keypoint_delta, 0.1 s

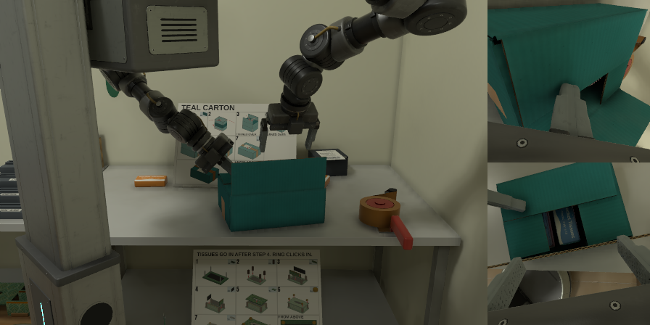R 103 282 1056, -10 87 48, 98 0 19, 110. L -16 400 1165, 73 68 -5, 68 -73 -5, 0. Base. Camera 517, 0 30 96, 100 1 0

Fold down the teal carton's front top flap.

R506507471498491517497490517 L499505500502499500495505500 B500500500
